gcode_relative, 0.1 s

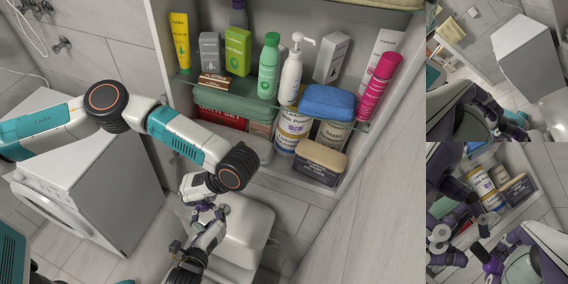R 509 33 1027, -1 95 -30, 100 0 -2, 20, tips 15 32 121, 24 67 122, 7 69 123, -8 29 64, -17 31 57. L 508 38 1083, 2 0 -100, 85 -53 2, 30, tips 15 -25 122, 23 -70 123, 6 -70 123, -8 -31 79, -18 -33 70. Camera 465 -319 1755, 16 61 -78, 94 -32 -6

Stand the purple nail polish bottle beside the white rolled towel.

T1 G91 G1 X0.0 Y0.0 Z0.0 A0.0 B0.0 C0.0 S5.7
T2 G91 G1 X0.4 Y0.3 Z-3.7 A0.5 B0.0 C0.4 S30.4
